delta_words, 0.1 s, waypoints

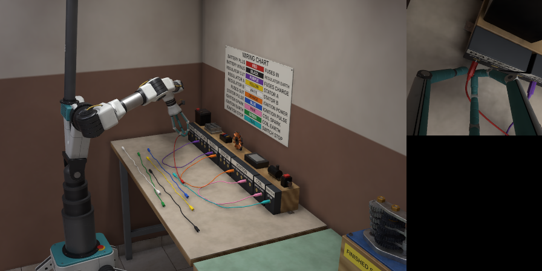R -108 944 2609, 36 93 8, 25 -1 -97, 10, tips 0 -21 200, 6 3 201, -5 3 201. Base. Camera 997, 0 34 94, 100 0 0

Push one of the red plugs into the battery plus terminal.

R left 10 down 1 near 1 tipnear 2 cw 7 tipleft 5 close 10t500504500i497498499m502498499 B500500500
